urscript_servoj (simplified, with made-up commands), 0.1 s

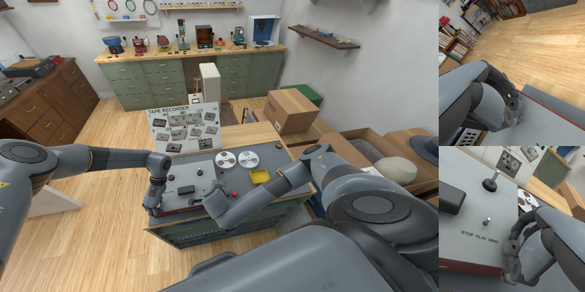R joints 43 47 -100 118 6 -89 130, 400 -107 71, 0 0 -100, 89 -46 0, 12, tips 17 26 108, 26 65 109, 6 44 75, -13 40 66. L joints 84 30 -126 70 -61 76 6, 439 159 86, 0 0 -100, 80 -59 0, 21, tips 17 -28 123, 25 -66 125, 6 -65 125, -14 -64 121. Torso joints 831. Base. Head -19 49. Camera 124 -26 753, 62 -22 -75, -33 -94 0
right: servoj([0.7485, 0.8233, -1.7384, 2.0660, 0.1024, -1.5522, 2.2729])
right: rq_move(223)
right: set_thumb([0.017, 0.026, 0.108])
right: set_index([0.026, 0.065, 0.109])
right: set_middle([0.006, 0.044, 0.075])
right: set_ring([-0.013, 0.040, 0.066])
left: servoj([1.4734, 0.5302, -2.2018, 1.2241, -1.0644, 1.3333, 0.1008])
left: rq_move(199)
left: set_thumb([0.017, -0.028, 0.123])
left: set_index([0.025, -0.066, 0.125])
left: set_middle([0.006, -0.065, 0.125])
left: set_ring([-0.014, -0.064, 0.121])
set_torso([0.831])
set_base([0.000, 0.000, 0.0000])
set_head([-0.3398, 0.8490])

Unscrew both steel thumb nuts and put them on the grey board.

right: servoj([0.7534, 0.8318, -1.7465, 2.0691, 0.0921, -1.5333, 2.2578])
right: rq_move(225)
right: set_thumb([0.017, 0.026, 0.107])
right: set_index([0.025, 0.064, 0.109])
left: servoj([1.4695, 0.5352, -2.1982, 1.2196, -1.0531, 1.3352, 0.1128])
left: rq_move(212)
left: set_thumb([0.017, -0.029, 0.123])
left: set_index([0.025, -0.065, 0.125])
left: set_middle([0.006, -0.060, 0.125])
left: set_ring([-0.013, -0.058, 0.120])
set_base([0.000, 0.000, 0.0003])
